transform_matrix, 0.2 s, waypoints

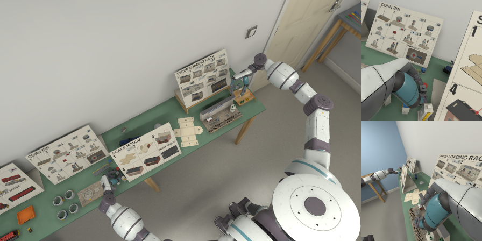R 647 -455 1127, -45 54 -71, 76 65 1, 26, tips 22 26 153, 22 90 154, 9 54 93. L 817 508 899, 22 -67 -71, -95 -33 2, 14, tips 21 -34 153, 23 -83 155, 8 -54 93. Base. Camera 257 333 2392, 35 -26 -90, -65 -76 -4
right matrix: -0.471 0.761 -0.446 0.647 0.538 0.648 0.538 -0.455 0.699 0.013 -0.715 1.127; gripper: 0.026; thumb: 0.022 0.026 0.153; index: 0.022 0.090 0.154; middle: 0.009 0.054 0.093
left matrix: 0.242 -0.945 0.219 0.817 -0.666 -0.326 -0.671 0.508 0.706 0.016 -0.708 0.899; gripper: 0.014; thumb: 0.021 -0.034 0.153; index: 0.023 -0.083 0.155; middle: 0.008 -0.054 0.093
base: 0.000 0.000 0.000

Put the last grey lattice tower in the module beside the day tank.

right matrix: -0.471 0.760 -0.448 0.647 0.540 0.650 0.534 -0.455 0.697 0.010 -0.717 1.126; gripper: 0.027; thumb: 0.022 0.025 0.153; middle: 0.009 0.054 0.092
left matrix: 0.236 -0.948 0.212 0.816 -0.668 -0.317 -0.673 0.507 0.706 0.017 -0.708 0.899; gripper: 0.005; thumb: 0.021 -0.041 0.153; index: 0.023 -0.076 0.155
